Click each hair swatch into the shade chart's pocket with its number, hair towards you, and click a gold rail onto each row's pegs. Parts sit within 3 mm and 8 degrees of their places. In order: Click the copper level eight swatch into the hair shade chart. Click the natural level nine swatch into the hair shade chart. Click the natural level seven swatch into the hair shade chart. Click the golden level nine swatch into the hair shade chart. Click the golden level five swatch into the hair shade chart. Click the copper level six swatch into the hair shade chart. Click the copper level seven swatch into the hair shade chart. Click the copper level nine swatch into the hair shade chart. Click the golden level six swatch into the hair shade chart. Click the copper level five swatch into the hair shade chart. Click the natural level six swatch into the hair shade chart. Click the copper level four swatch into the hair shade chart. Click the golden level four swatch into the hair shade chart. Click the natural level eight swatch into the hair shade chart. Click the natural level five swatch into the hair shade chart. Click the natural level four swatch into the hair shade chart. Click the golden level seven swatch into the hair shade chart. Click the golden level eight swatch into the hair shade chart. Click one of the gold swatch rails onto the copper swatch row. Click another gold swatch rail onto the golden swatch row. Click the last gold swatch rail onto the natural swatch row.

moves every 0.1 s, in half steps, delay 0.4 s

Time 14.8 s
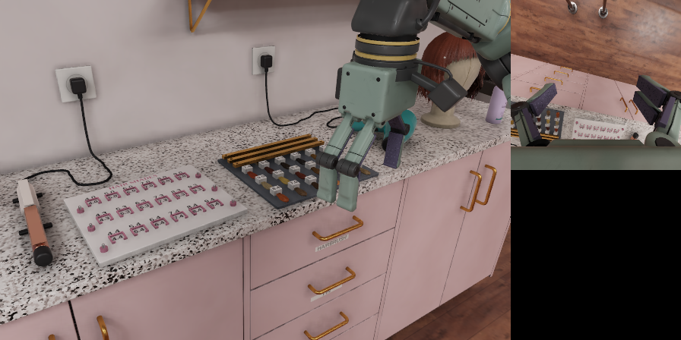C527 R534561361500600501432500427120e602531412

hold
B503502498
B512507493
B524514486
B536521479
B545527473
B552531469
B554532468
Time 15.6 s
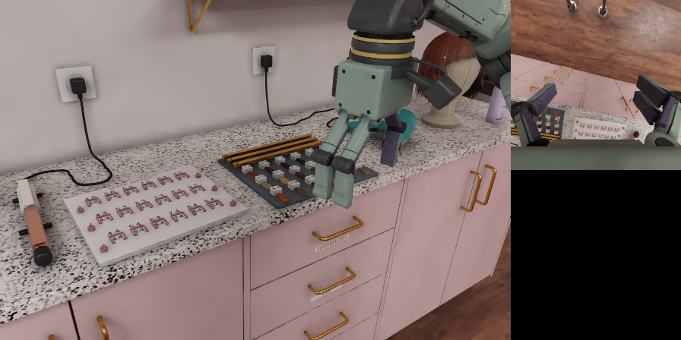C527 R532561363499600501431500428120e601531413

B554532468
B552530469
B547527472
B539523477
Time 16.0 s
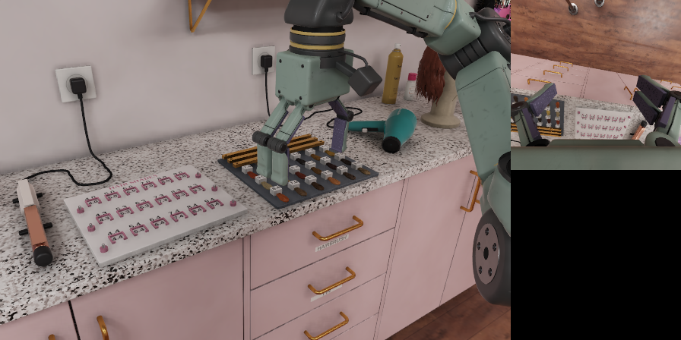C527 R515561377500600501425500434120e589531420

B529517483
B516510490
hold
hold
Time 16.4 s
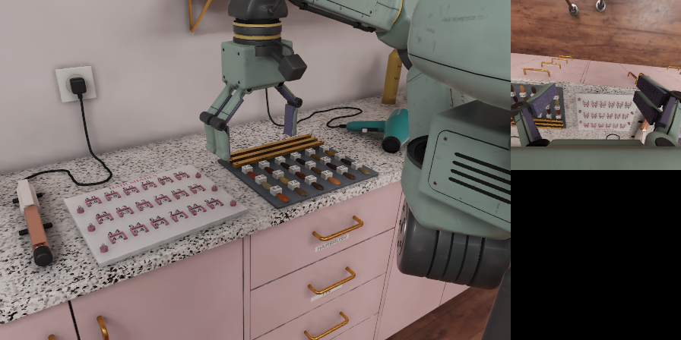C527 R499561393500600500420500441120e576531430

hold
hold
hold
hold
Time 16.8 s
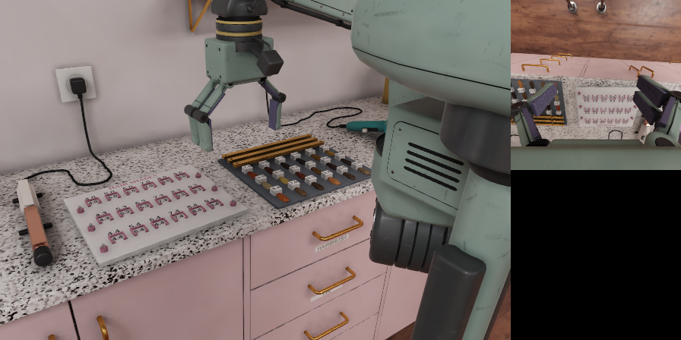C527 R495561398500600500418500443120e572531434

R502506509500522500460
R506514520500544500460
R510522529500562500460
R512528537500572500460e542498485
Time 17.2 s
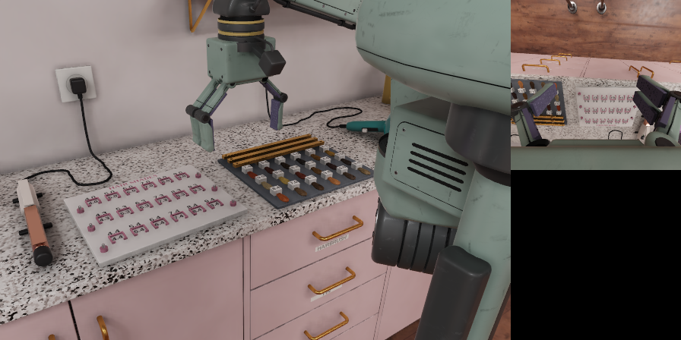C527 R495561398500600501418500443120e572531434

R514534546500578500460e541510491
R515538552500578500460e546508487
R517540555500578500460e540520496
R518542557500578500460e535524498
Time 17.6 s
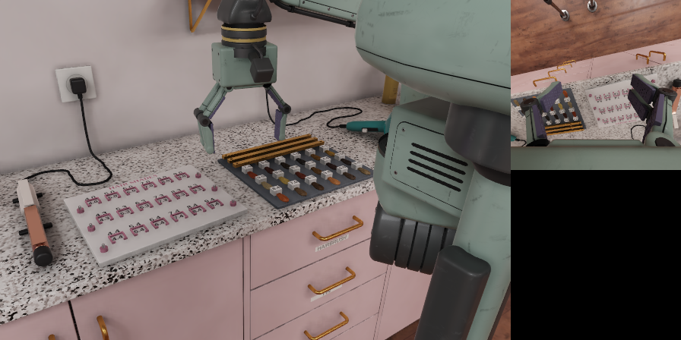C527 R497564402500600501404500473103e577529432

R518542557500576500461e537514490
R518542557502578500500e532520495
R517540555502580500500e528520496
R517542555500576500500
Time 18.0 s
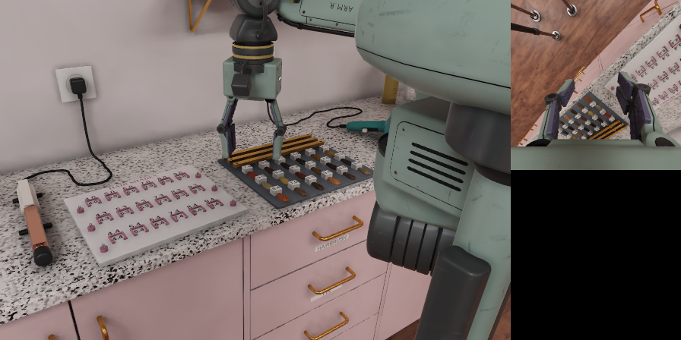C527 R500572413500600500405500530066e585532430

R518542557500578500500e524516495
R517540555502576500500e520522500
R516542557502578500500e517512496
R517540555500576500500e513516499
